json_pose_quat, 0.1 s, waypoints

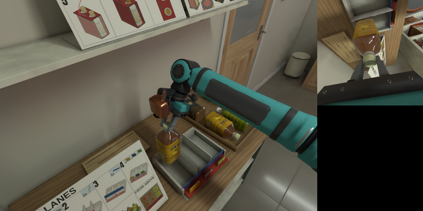R 629 -90 285, 16 42 -89, -94 35 0, 33. Camera 392 309 769, 43 -65 -63, -86 -50 -7
{"arm": {"position": [0.629, -0.090, 0.285], "rotation": [0.189, -0.553, 0.801, 0.132], "gripper": 0.033}}

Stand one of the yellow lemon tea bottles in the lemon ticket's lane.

{"arm": {"position": [0.629, -0.087, 0.244], "rotation": [0.192, -0.553, 0.800, 0.129], "gripper": 0.024}}
